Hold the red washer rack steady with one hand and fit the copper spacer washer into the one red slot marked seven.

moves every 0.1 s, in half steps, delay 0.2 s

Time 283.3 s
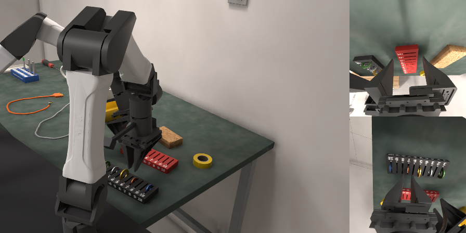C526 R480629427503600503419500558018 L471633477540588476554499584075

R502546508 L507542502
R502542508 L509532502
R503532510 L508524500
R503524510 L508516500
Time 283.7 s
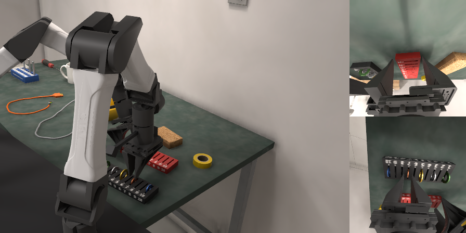C526 R480636427501600503419499558018 L471639477539588475554500584075

hold
hold
hold
hold
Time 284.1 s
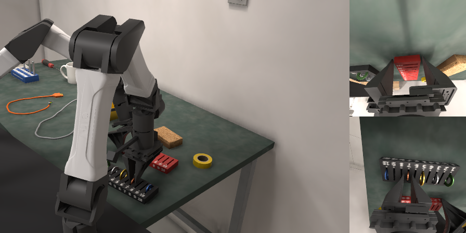C526 R481638428501600504419498558018 L472641477540588475554499584075

R501504502501498502482 L502506499499502498484
hold
hold
hold
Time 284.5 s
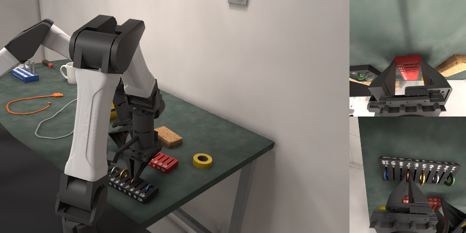C526 R481639428501600504419498558003 L472641477540588474554500584064

L502504499500502500495
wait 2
R501490502 L502504501
R501478504
R500462506502498501500
R500452508
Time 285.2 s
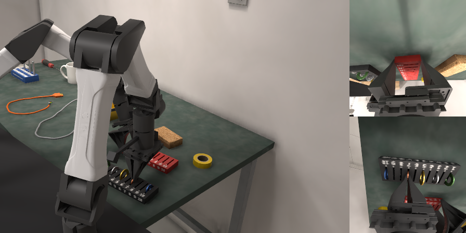C526 R481638429501600505419498558002 L472641477540588474554500584064

R515446533498498501500
R531448562494500500500
R545460596
R551476609
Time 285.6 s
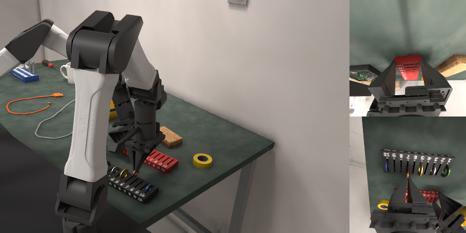C526 R483632433501600507419497558002 L472641477540588474554500584064

R550492607
R546506598
R539518579
R530526558490498501500
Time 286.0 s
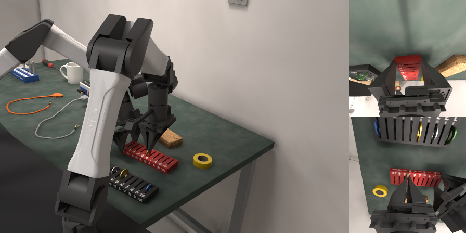C526 R491628453502600508419497559002 L472641477540588474554500584064

R519526534492498500500
R513524517494498500500
R507516504
hold
